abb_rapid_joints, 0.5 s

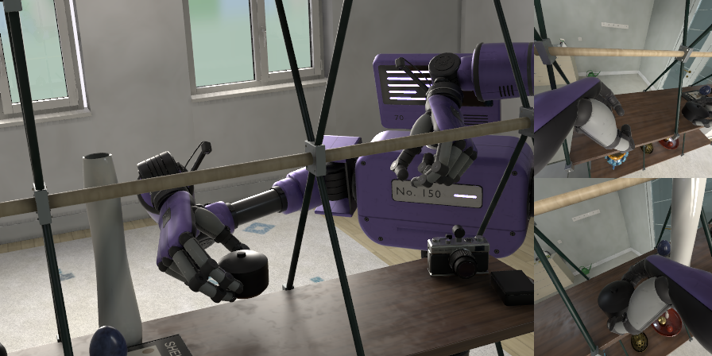R joints 85 39 -37 78 -91 76 -135, 923 -264 83, -9 76 -64, 99 10 -2, 97, tips 26 17 218, 41 141 219, 11 140 219, -18 76 98, -39 74 89. L joints 154 24 -91 118 -85 93 -28, 583 20 205, 46 -45 -77, -70 -72 0, 16, tips 29 -52 195, 30 -112 198, 11 -75 130, -17 -71 115, -37 -68 104. Torso joints 349. Camera 2159 404 742, -86 -41 -30, -41 91 -6
T_ROB_R: MoveAbsJ [84.6,39.0,-37.4,78.4,-91.1,75.9,-135.5], vmax, fine, tool0;
T_ROB_R: g_MoveTo 96.7;
T_ROB_R: Set_thumb [26.1,17.4,217.8];
T_ROB_R: Set_index [41.0,140.6,219.4];
T_ROB_R: Set_middle [11.0,140.0,219.3];
T_ROB_R: Set_ring [-17.5,75.7,98.1];
T_ROB_R: Set_little [-39.0,73.6,89.1];
T_ROB_L: MoveAbsJ [154.4,23.6,-91.5,118.3,-84.9,92.5,-27.7], vmax, fine, tool0;
T_ROB_L: g_MoveTo 15.6;
T_ROB_L: Set_thumb [29.2,-52.2,195.3];
T_ROB_L: Set_index [29.8,-112.5,197.8];
T_ROB_L: Set_middle [10.8,-75.5,129.5];
T_ROB_L: Set_ring [-17.1,-70.5,115.4];
T_ROB_L: Set_little [-37.4,-68.1,104.2];
Set_torso [349.0];

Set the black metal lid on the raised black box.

T_ROB_R: MoveAbsJ [81.3,39.3,-38.0,80.0,-93.3,71.6,-135.3], vmax, fine, tool0;
T_ROB_R: g_MoveTo 81.9;
T_ROB_R: Set_thumb [28.4,37.3,216.8];
T_ROB_R: Set_index [40.4,131.0,219.1];
T_ROB_R: Set_middle [11.1,131.7,217.8];
T_ROB_R: Set_ring [-17.8,76.2,97.9];
T_ROB_R: Set_little [-38.0,73.0,89.4];
T_ROB_L: MoveAbsJ [154.3,23.7,-91.4,118.3,-84.8,92.5,-27.8], vmax, fine, tool0;
T_ROB_L: g_MoveTo 15.7;
T_ROB_L: Set_thumb [29.1,-52.4,194.9];
T_ROB_L: Set_index [29.8,-111.7,197.6];
T_ROB_L: Set_middle [10.7,-76.1,129.4];
T_ROB_L: Set_ring [-17.2,-71.2,115.1];
T_ROB_L: Set_little [-36.4,-68.4,104.4];
